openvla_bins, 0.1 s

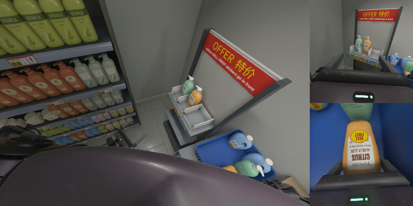R 524 568 799, 44 29 85, 33 83 -45, 103. L -101 147 605, 73 -57 38, 68 61 -40, 110. Base. Camera 1020, 0 -55 -84

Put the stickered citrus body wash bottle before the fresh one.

127 121 118 129 129 130 215 128 128 128 128 128 128 255 128 128 128
